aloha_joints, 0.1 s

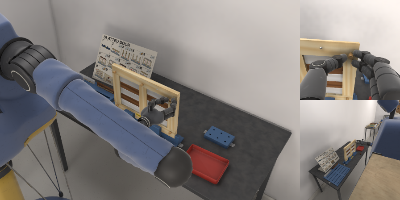R joints 10 79 -74 132 70 -20 130, 597 -446 284, 100 0 -6, 0 -100 0, 13, tips 0 -19 177, 15 18 178, -15 15 177. Torso joints 812. Base. Camera -453 -1115 1331, 62 46 -64, 60 -80 0
[0.173, 1.371, -1.300, 2.297, 1.214, -0.354, 2.265, 0.08, 0.000, -0.019, 0.177, 0.015, 0.018, 0.178, -0.015, 0.015, 0.177, 0.812, 0.000, 0.000, 0.000]

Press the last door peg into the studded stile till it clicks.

[0.135, 1.382, -1.315, 2.317, 1.267, -0.321, 2.247, 0.09, 0.000, -0.019, 0.177, 0.015, 0.017, 0.178, -0.015, 0.017, 0.178, 0.812, 0.000, 0.000, 0.000]
